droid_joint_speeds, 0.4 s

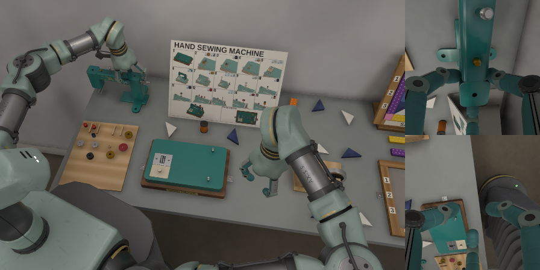R joints 114 62 -92 114 -118 128 28, 412 -328 290, 0 0 -100, -94 34 0, 41, tips 0 -29 147, 25 15 146, -25 15 146. L joints 90 30 -93 54 -117 94 42, 678 281 135, 15 -5 -99, 68 73 7, 43, tips 0 27 147, 21 -13 146, -33 -19 145. Torso joints 409. Base. Camera 2 -353 1047, 51 25 -83, 45 -89 1

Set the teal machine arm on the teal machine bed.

[0.00, 0.01, 0.00, 0.02, 0.00, 0.00, 0.01, 0.71, 0.000, 0.000, 0.000, 0.000, 0.000, 0.000, 0.000, 0.000, 0.000, 0.24, -0.01, -0.02, 0.38, -0.04, 0.24, 0.28, 0.81, 0.000, 0.002, 0.003, 0.000, 0.000, 0.000, 0.004, 0.001, -0.002, 0.001, 0.000, 0.000, 0.000]
